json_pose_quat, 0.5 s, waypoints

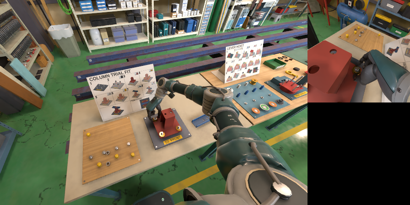R 517 -181 918, -35 -3 -94, -10 99 0, 19, tips 14 23 124, 15 71 125, 6 43 74, -10 40 65, -22 40 59. Base. Head -20 49. Camera 128 -31 1556, 61 -22 -76, -34 -94 0
{"arm": {"position": [0.517, -0.181, 0.918], "rotation": [0.176, 0.049, -0.983, 0.009], "gripper": 0.019, "thumb": [0.014, 0.023, 0.124], "index": [0.015, 0.071, 0.125], "middle": [0.006, 0.043, 0.074], "ring": [-0.010, 0.040, 0.065], "little": [-0.022, 0.040, 0.059]}, "base": [0.000, 0.000, 0.000], "head": [-0.349, 0.859]}

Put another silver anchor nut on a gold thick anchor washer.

{"arm": {"position": [0.497, -0.118, 0.968], "rotation": [0.107, 0.111, -0.988, 0.009], "gripper": 0.020, "thumb": [0.015, 0.022, 0.124], "little": [-0.021, 0.040, 0.059]}}
